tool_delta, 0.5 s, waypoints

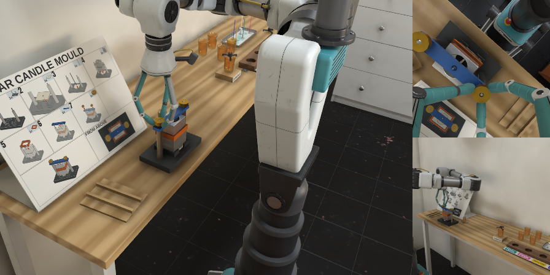R -84 580 856, 0 100 0, -30 0 -95, 22, tips 0 -17 198, 15 9 199, -15 9 199. Base. Camera 718, 4 59 81, 100 -6 0

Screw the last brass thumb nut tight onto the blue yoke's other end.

R500500499500500427504t500497500i502500500m498501500
